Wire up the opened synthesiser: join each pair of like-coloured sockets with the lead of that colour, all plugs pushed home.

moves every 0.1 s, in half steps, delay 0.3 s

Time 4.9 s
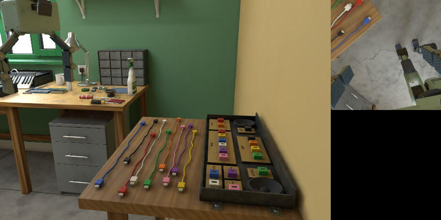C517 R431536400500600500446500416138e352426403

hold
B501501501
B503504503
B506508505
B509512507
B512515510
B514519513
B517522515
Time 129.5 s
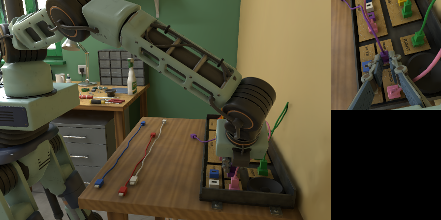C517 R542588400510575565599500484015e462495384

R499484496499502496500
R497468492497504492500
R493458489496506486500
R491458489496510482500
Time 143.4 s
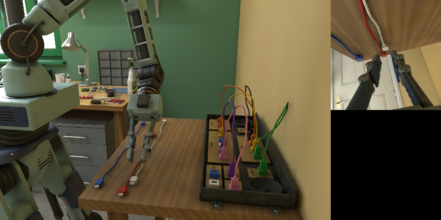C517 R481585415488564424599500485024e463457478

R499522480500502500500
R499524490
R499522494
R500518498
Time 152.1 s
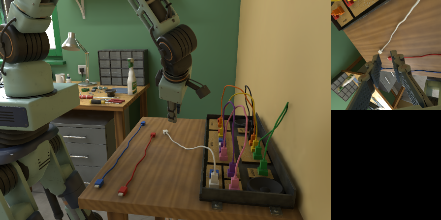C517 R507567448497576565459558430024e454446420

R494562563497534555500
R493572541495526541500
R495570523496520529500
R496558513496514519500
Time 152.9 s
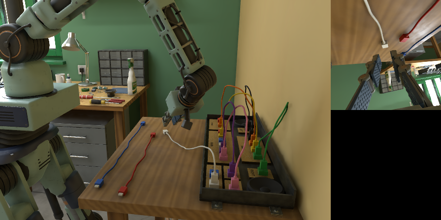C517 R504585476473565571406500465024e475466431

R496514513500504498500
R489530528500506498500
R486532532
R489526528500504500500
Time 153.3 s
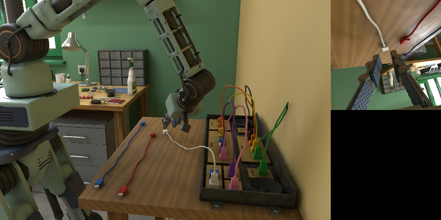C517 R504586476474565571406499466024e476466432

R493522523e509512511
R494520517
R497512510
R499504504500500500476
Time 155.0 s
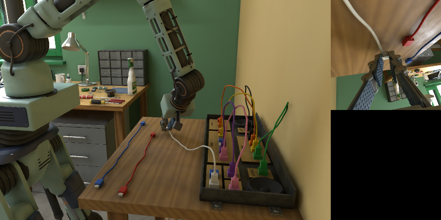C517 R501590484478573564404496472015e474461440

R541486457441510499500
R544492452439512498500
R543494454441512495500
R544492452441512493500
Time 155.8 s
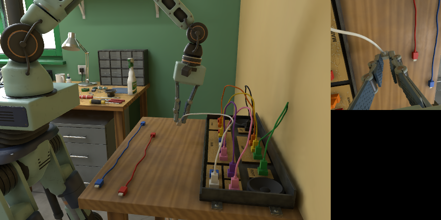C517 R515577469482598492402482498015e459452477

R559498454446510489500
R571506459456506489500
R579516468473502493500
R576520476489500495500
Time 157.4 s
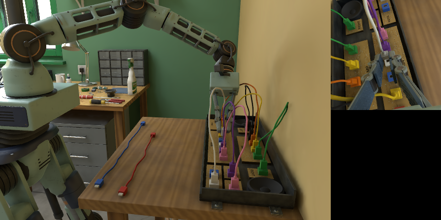C517 R547579451490576436401501516015e474490494

R500522500
R500524500
R500518502
R500516500
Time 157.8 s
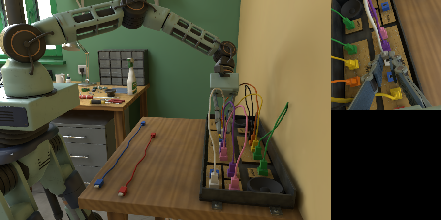C517 R547581451490576436401501516015e474490494

R500514500
R500514500
R500516500
R500522498
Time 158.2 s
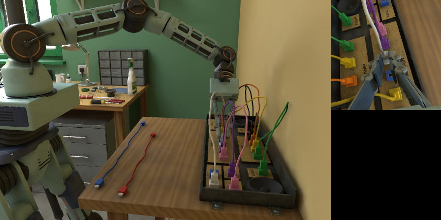C517 R547584451490576436401501516015e475493494

R500526498
R502532498
R502534498
hold
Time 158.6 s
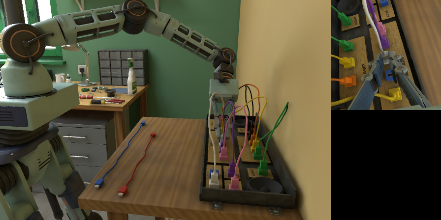C517 R547585451490575435401501516015e475494494

R502524498
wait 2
R502520498
R502514498
R502508498
R502502498504500501510
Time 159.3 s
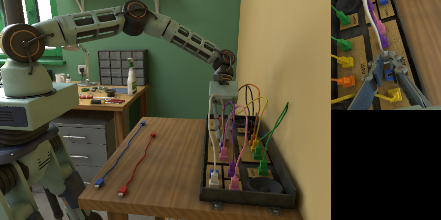C517 R547586451490575434401501516015e475496494

R502502498502500502509
hold
hold
R500496502502500498500
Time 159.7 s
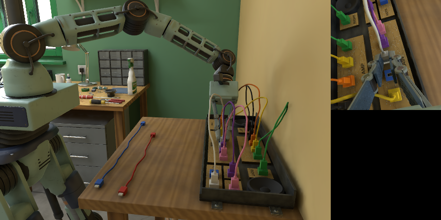C517 R547587451490575435401501516017e475495494

R501484504499498494500
R499470508499496492500
R498464512499496490500
R498462512498494486500
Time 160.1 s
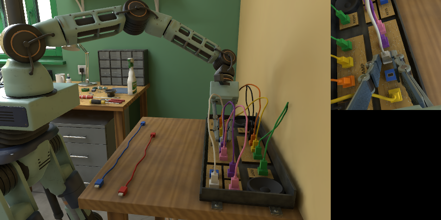C517 R547587451490576436401501516024e475495494

R490460515499482474500
R476460519497472464500e396420572
R452464522500468468500e382426571
R436474520499470480500e390438552
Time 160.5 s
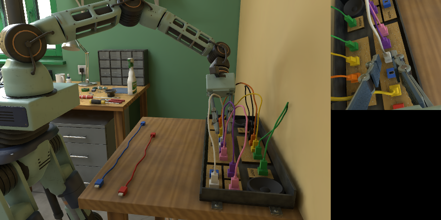C517 R547579453499576435401509512024e469486499

R424482520501472490500e399440533
R418488520504474498500
R415490527519482504500
R412492537535490506500
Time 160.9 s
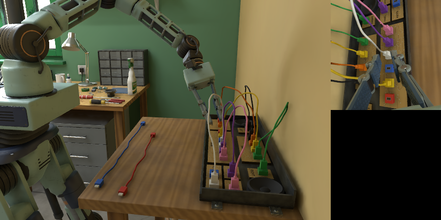C517 R538572457529573438405530491024e446470512

R413494547554498509500
R413494557564502514500
R422490554564504514500
R430490551558504515500e497434349
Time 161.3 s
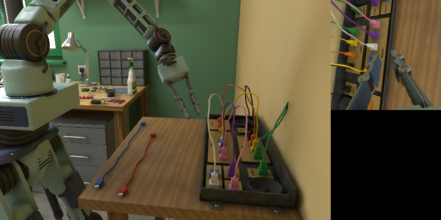C517 R520569463538580453408533481024e430453508

R434490551556504515500e497454367
R441490546550504514500e499472393
R443490541548504514500e499482413
R441492544550502516500e504492433
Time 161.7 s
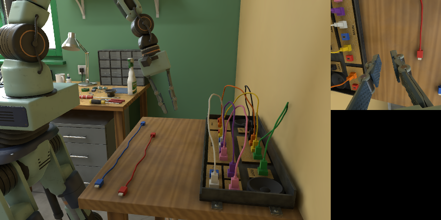C517 R502568475530595493405530498024e428432475

R438494550555502517500e513498446
R438498552557502517500
R445516555558502515500
R454538554558502513500
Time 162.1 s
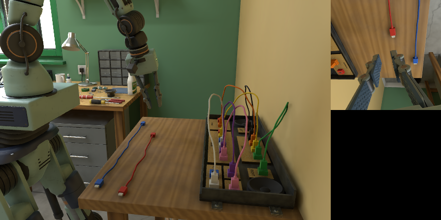C517 R488567484520594526402519509024e427427457

R475558545549502508500
R494568533536502501500
R503566522524502499500
R504552514514502498500
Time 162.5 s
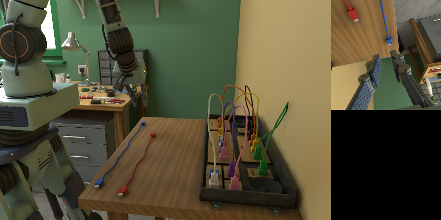C517 R475572495511579561401502515024e441432450

R503528508508500499500
hold
R502500500
hold
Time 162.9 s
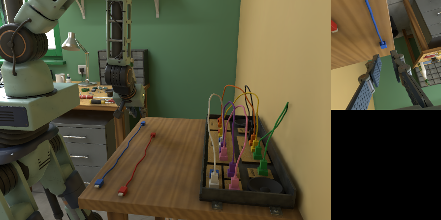C517 R474585500511566574401499516024e465451446

hold
hold
R504516514508504497500
R507532527516506496500
R508536529514504496500
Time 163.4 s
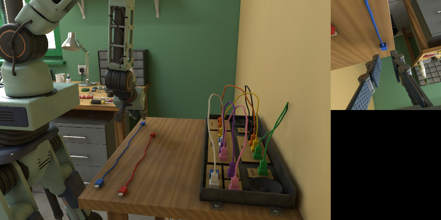C517 R474586500511565575401499515024e467453445

R505528524508502497500
R503522522
R504518518
R501510510
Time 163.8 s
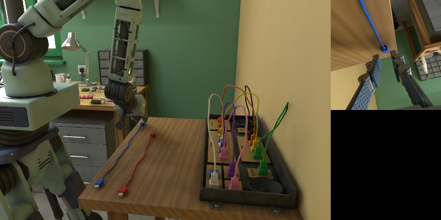C517 R475591505514559580402499518024e475463445

R499504504500502500476
hold
R500500500500500500500
hold
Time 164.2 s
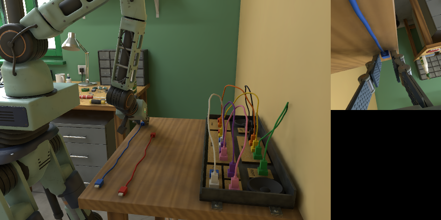C517 R476595508515557581402500518024e478468446

hold
hold
hold
hold
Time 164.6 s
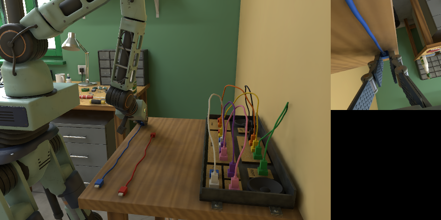C517 R475595509515557581402500518015e478468446

R500472500484500502500
R500444498467498506500
R507434491453498508500
R518438482449498510500
R532456470453500508500
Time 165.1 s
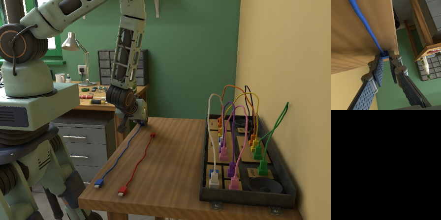C517 R476593508515561578402500519015e475463448

R548478462458502505500
R550490461465500506500e463482541
R555492457463500507500e468492569
R556496451459500507500e477504586
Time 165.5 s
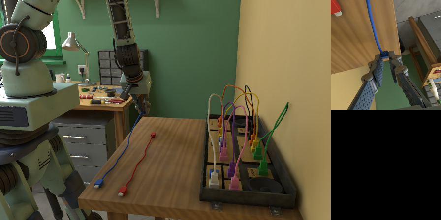C517 R479581504510584553402500517015e449438454

R565496443455502508500
R573498436449502508500
R580496429443500509500
R584494427441500510500
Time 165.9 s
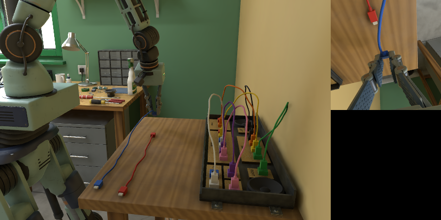C517 R492579495506596528401501517015e443436466

R587494424441500510500
R585494427441500510500
R584494429443500509500
R585500437452500506500
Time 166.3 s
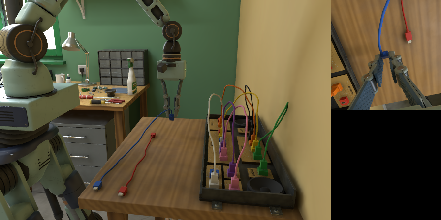C517 R509577481499599490401501517015e446446487

R584508447464500505500
R582518461480500504500
R580522476492500501500
R567520486
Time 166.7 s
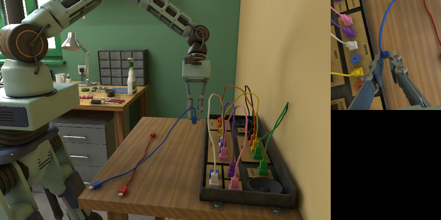C517 R528575467493587452401501516015e458468500

R549512490
R528506495
hold
hold
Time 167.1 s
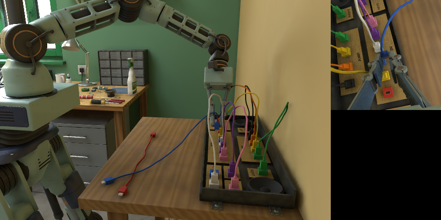C517 R545578461491582444401501517015e470485496

hold
R500502500
hold
R500510500498500502500
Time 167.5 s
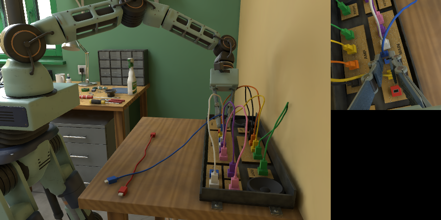C517 R549579460492583444401502516015e473488494

R498520502
R498524502
R498522502498498500500
R498518500
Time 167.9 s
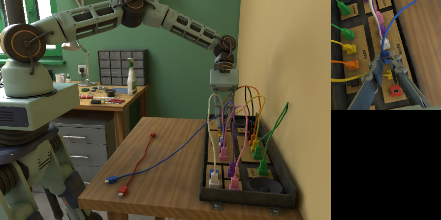C517 R549580460492582444401501516015e473489494

R498516500
R498514500
R498516500
R498520500
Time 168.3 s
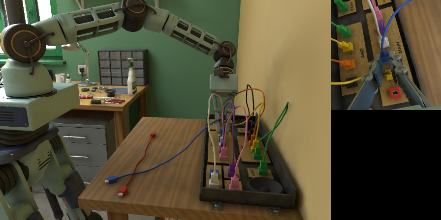C517 R549584460492581443401501516015e474492495

R498526500
R498530500502500502500
R500534500
R500534500
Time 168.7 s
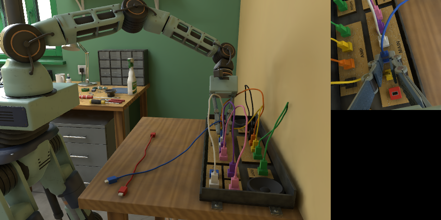C517 R549585460492581442401501516015e474494495

R500534500
hold
hold
R500538500
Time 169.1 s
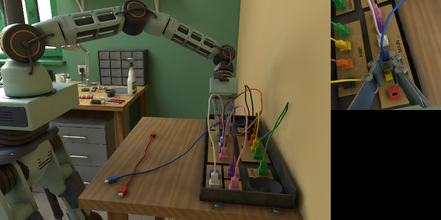C517 R548587461491581441401501516015e475496495

R500540498
hold
hold
R500530498
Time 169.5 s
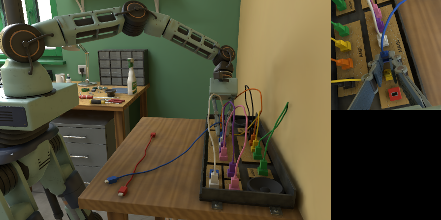C517 R548587461491580441401501516015e475496495

R500522498
R500512498
R500506498504500499510
R500504498504500499509
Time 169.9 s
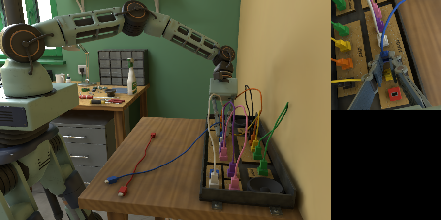C517 R548587461491580441401501516015e475496495

hold
hold
R500496502
R501484504499498496500
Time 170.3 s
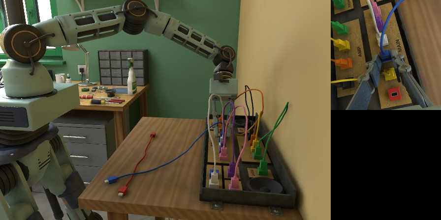C517 R548588460491581443401501516024e474495495

R499470508499496492500
R498462512498494488500
R498462514498492486500
R490462517497482474500
